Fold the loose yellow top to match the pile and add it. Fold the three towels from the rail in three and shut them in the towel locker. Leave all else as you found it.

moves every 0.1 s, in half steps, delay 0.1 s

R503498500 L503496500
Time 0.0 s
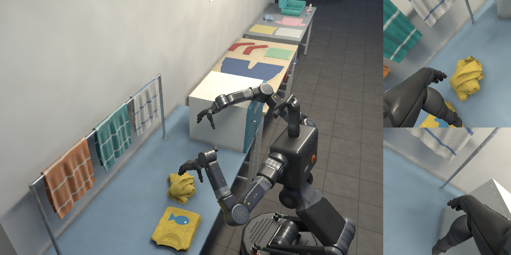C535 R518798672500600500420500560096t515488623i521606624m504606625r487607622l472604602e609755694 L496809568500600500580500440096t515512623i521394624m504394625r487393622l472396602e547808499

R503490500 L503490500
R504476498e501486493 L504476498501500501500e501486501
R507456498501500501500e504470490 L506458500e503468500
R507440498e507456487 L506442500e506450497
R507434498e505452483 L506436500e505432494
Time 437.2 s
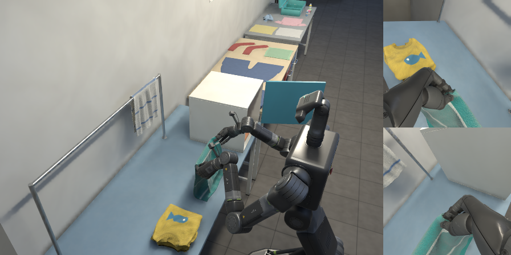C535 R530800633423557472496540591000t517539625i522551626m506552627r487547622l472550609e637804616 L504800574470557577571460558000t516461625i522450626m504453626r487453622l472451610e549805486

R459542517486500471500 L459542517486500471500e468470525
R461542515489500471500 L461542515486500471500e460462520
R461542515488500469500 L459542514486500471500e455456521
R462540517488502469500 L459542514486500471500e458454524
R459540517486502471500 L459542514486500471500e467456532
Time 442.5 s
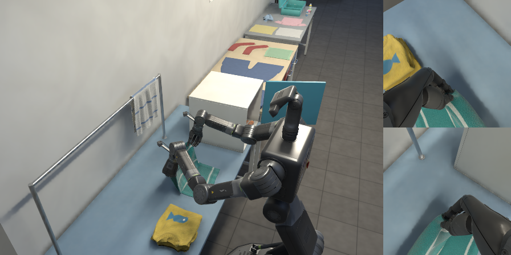C535 R490822652456579457519555581000t517540625i522552626m506552627r487547622l472550609e581787628 L463822592504579562548445568000t516461624i522450626m504452626r487453622l472451610e513787513

R525516488505500510500 L526516486506500511500
R532520483506500514500 L533520482506500514500
R539524482508500518500 L542524479508500518500
R545524479509500520500 L545524479509500520500
R547522479509500520500 L547524479509500520500
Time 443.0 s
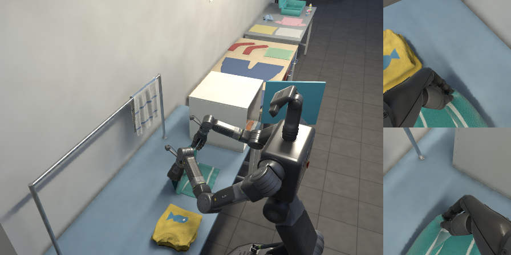C535 R497827649448576460514553584000t517540625i522551626m506552627r487547622l472549609e591795627 L470826589495576565554447565000t516461624i522450626m504452626r487453622l472451610e517795506

R547522476509500520500 L547524476509498520500
R549522477509500520500 L550522476509500520500
R550522476509500520500 L550522476509500520500e531534447
R550520476509500520500 L549520477509500520500e531528450
R550522476508500521500 L547522476509500520500e532526451
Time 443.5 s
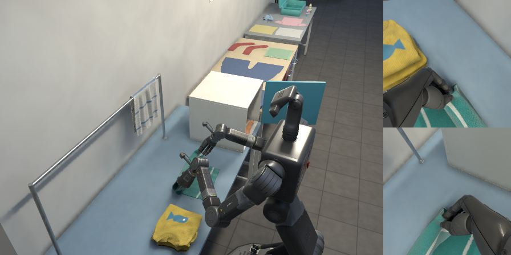C535 R508832644436569466505548588000t517540625i522551626m506552627r487547622l472549609e611806623 L481832585483569570562452562000t516461624i522450626m504452626r487453622l472451610e525805495

R549522477509500520500 L547524476509500520500e537526452
R549526477509500520500 L547526476509500520500e537524455
R547524476509500520500 L549526477509500520500e538522456
R546524477509500520500 L547524479509500520500
R546526477509500520500e574506468 L547526479509500520500e553524462
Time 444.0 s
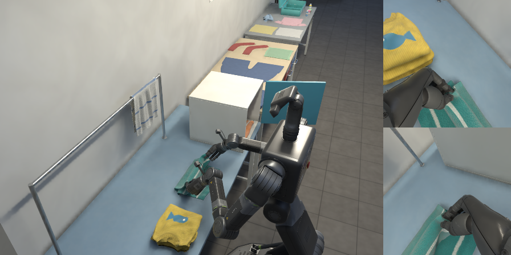C535 R520838638425559471497541591000t516540625i522551626m506552626r487547622l472549609e634811615 L493838579472559576570459558000t516461624i522450626m504452626r487453622l472451610e536812482

R545526479508500518500e571504465 L546526477509500517500e565526465
R543526480506500517500e562502463 L543526477509500517500e573526469
R538522480508500515500e554502460 L536522482508500515500e570520475
R529518484506502514500 L529520486505500513500e560514483
R521512489505502510500 L521514489503500508500e545510487
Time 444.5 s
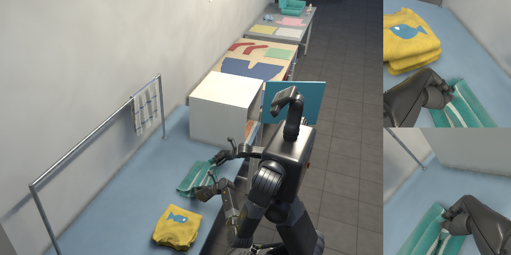C535 R529844634417550474492535593000t516540625i522551626m505551626r487547622l472549609e648812607 L503844575464550579575465556000t516461624i522450626m504452626r487453622l472451610e551817475

R511508494 L511508494503500506500
R503504497
hold
hold
hold
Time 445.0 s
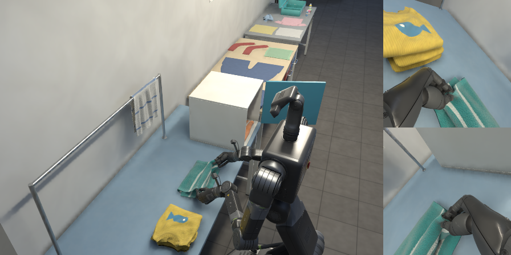C535 R531845633416548475492534594000t516540625i522551626m505551626r487547622l472549609e650812605 L504845574463548580576466555000t516461624i522450626m504452626r487453622l472451610e554818474

hold
R496500502 L494500500
hold
R494500500
hold
hold
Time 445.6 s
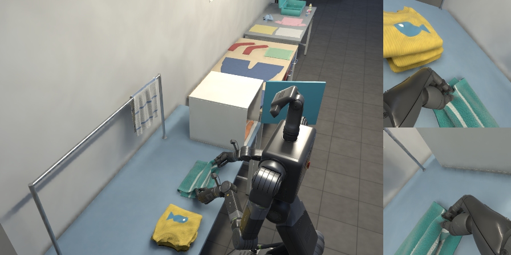C535 R530845634416548475492534594000t516540625i522551626m505551626r487547622l472550609e649812605 L504845574463548580576466555000t516461624i522450626m504452626r487453622l472451610e554818474

hold
R501498499502500504500 L501498499502500504500e511502500
R506498497504500507500 L503498497503500508500e523504496
R510498495507500512500 L508498494505500513500
R513496495509498517500 L510498493508498515500e534504490
R514496494509498522500 L511496491509498520500e532502489
